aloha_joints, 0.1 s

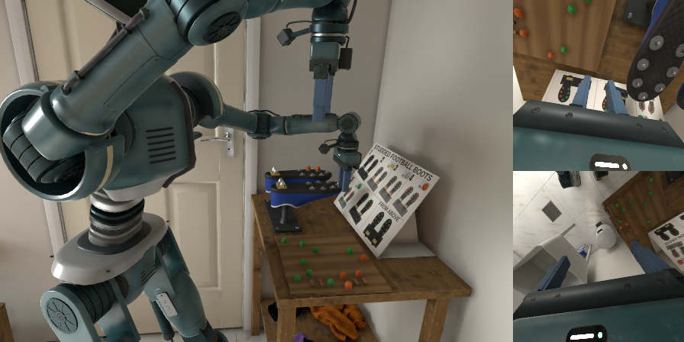R joints 129 2 -97 71 128 -97 69, 413 52 487, 0 0 -100, 0 100 0, 110. L joints 44 64 -36 85 70 -98 33, 462 467 187, 1 0 -100, -39 92 0, 28. Torso joints 438. Base. Camera 475 -613 583, -26 91 -32, 96 28 2
[0.766, 1.113, -0.632, 1.477, 1.224, -1.709, 0.579, 0.26, 2.246, 0.032, -1.699, 1.243, 2.242, -1.697, 1.210, 1.00, 0.438, 0.000, 0.000, 0.000]

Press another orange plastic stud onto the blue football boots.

[0.800, 0.982, -0.679, 1.439, 1.144, -1.703, 0.641, 0.26, 2.246, 0.032, -1.699, 1.243, 2.242, -1.697, 1.210, 1.00, 0.438, 0.000, 0.000, 0.000]
